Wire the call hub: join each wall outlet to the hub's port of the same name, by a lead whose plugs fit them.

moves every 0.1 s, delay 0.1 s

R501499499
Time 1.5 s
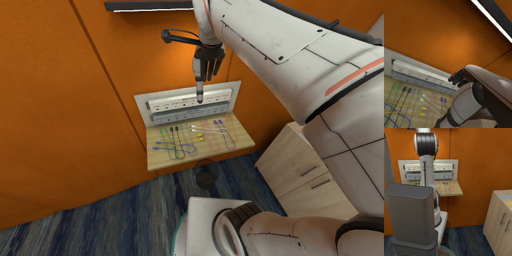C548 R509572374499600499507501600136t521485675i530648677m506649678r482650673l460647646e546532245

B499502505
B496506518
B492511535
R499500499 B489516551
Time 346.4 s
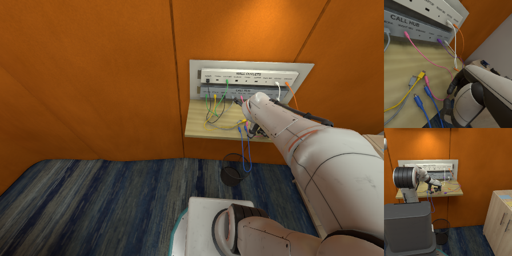C548 R585631357501600504591497542004t525548654i525585657m509562605r486557594l470555584e537533239

hold
R500500500
R500501500500499500500
R500502500500493500500
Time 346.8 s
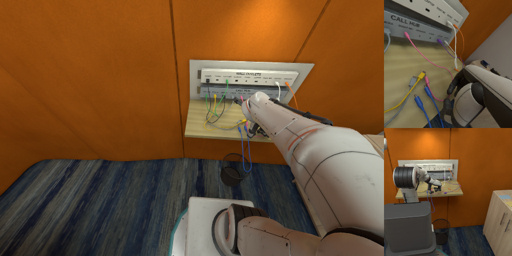C548 R585631357501600504591497542004t525548654i525585657m509562605r486557594l470555584e538533239

R500503500500487500500
R500504499500484500500
R500504499500484501500
R500504500501484501500
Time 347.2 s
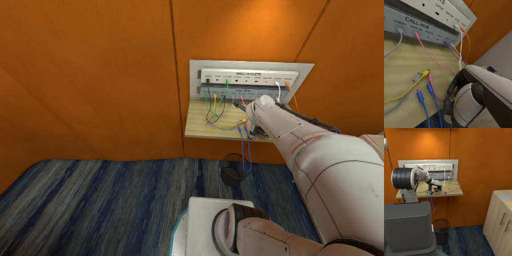C548 R584632357501600504582497557004t525548654i525585657m509562605r486557594l470555584e536534237

R500504500501484500500
R500504500501483500500
R500503500501484500500
R500505500500488500500
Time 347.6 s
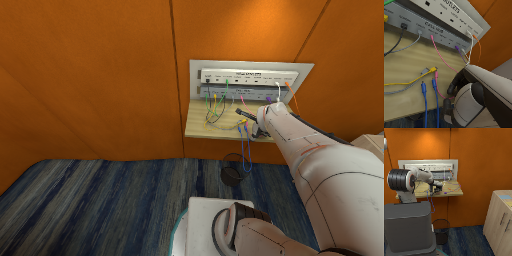C548 R584634357499600505565497576004t525548654i525585657m509562605r486557594l470555584e532534235

R500506500500492501500
R500508500501496501500
R500509499
R499509499500500500500t500502501i500498501
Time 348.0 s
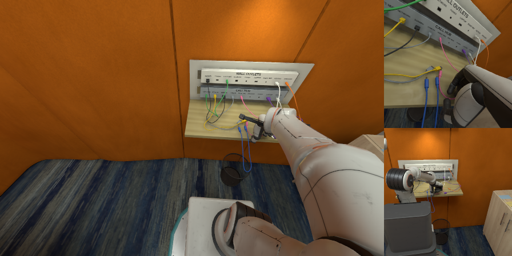C548 R584636358498600505555497584004t525548654i526585656m509562605r486557594l470555584e531534237

Rt500503501i500496501
hold
Rt500503501i500497501
Ri500497501
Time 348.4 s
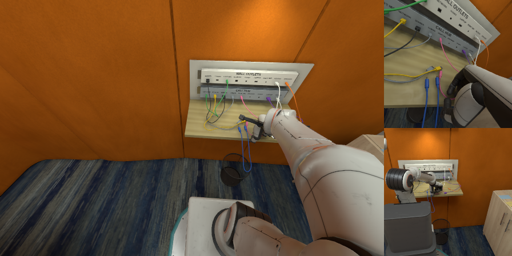C548 R584636358499600506554496584000t524550653i526581655m509562605r486557594l470555584e531534237

hold
Rt500502502i500497502
Rt500502502i500497502
Rt500502502i500497502
Rt500503501i500497501
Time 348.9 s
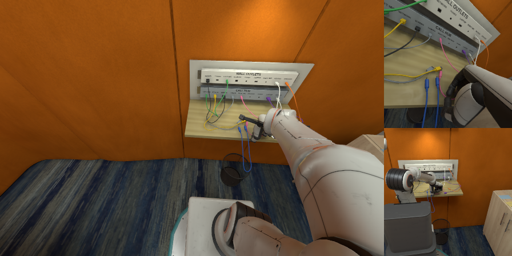C548 R584636358499600506554496584000t524553653i526578656m509562605r486557594l470555584e531534237

Rt500503501i500497501
Rt500503501i500497501
Ri500497501
Rt500503501i500497501
